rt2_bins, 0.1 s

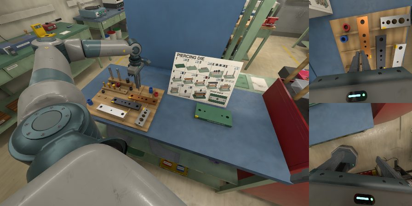R 439 -282 233, 0 0 -100, 0 -100 0, 128. L 499 550 117, 0 0 -100, -92 -38 0, 9. Base. Head 42 48. Camera 113 54 643, 49 44 -75, 67 -74 0

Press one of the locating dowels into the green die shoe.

0 128 128 128 128 128 128 0 136 111 128 128 128 128 255 128 128 128 128 128
